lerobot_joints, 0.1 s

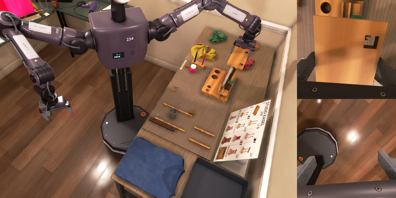R joints 12 118 -19 129 -67 17 125, 321 -399 1094, 0 0 -100, 0 -100 0, 110. L joints 4 120 -62 61 -48 52 17, 167 788 1111, 0 0 -100, 73 69 0, 101. Torso joints 835. Base. Camera 999 -154 2000, -57 21 -80, 30 95 3
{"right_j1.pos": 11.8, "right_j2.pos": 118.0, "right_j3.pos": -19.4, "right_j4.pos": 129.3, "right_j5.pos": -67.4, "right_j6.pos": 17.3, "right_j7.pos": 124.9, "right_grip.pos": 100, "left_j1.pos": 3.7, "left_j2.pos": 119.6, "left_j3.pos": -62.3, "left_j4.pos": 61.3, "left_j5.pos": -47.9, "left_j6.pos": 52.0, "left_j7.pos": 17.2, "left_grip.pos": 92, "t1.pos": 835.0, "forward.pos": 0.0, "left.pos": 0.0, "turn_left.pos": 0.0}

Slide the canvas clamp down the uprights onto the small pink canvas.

{"right_j1.pos": 11.9, "right_j2.pos": 118.1, "right_j3.pos": -19.5, "right_j4.pos": 129.3, "right_j5.pos": -67.4, "right_j6.pos": 17.3, "right_j7.pos": 124.9, "right_grip.pos": 100, "left_j1.pos": 4.8, "left_j2.pos": 119.7, "left_j3.pos": -63.5, "left_j4.pos": 61.6, "left_j5.pos": -47.7, "left_j6.pos": 52.0, "left_j7.pos": 16.8, "left_grip.pos": 83, "t1.pos": 835.1, "forward.pos": 0.0, "left.pos": 0.1, "turn_left.pos": 0.0}
